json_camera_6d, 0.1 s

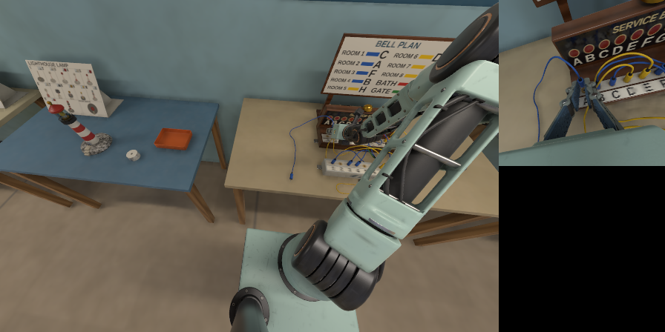R 406 -172 820, 8 -23 97, 99 10 -5, 13. Base. Camera 686, 0 -55 -84
{"arm": {"position": [0.406, -0.172, 0.820], "rotation": [0.085, -0.967, -0.240, 0.993, 0.101, -0.055], "gripper": 0.013}, "base": [0.000, 0.000, 0.000]}

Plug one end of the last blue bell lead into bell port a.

{"arm": {"position": [0.406, -0.168, 0.819], "rotation": [0.085, -0.967, -0.240, 0.993, 0.101, -0.055], "gripper": 0.000}, "base": [0.000, 0.000, 0.000]}
